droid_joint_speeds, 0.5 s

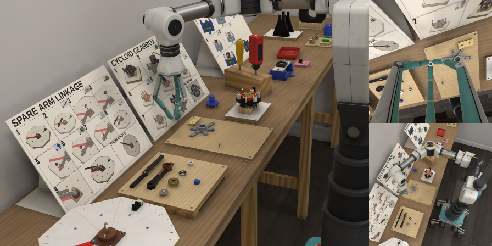R joints 88 9 -88 74 -95 89 22, 542 108 94, 1 0 -100, -73 -69 -1, 9, tips 0 -11 199, 10 6 200, -9 5 200. Torso joints 338. Camera -207 1316 770, 46 -77 -44, -87 -48 -6

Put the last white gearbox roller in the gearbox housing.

[0.02, 0.69, 0.05, 0.69, 0.05, 0.06, 0.17, 1.00, 0.000, 0.000, 0.000, 0.000, 0.000, 0.000, 0.000, 0.000, 0.000, 0.000]
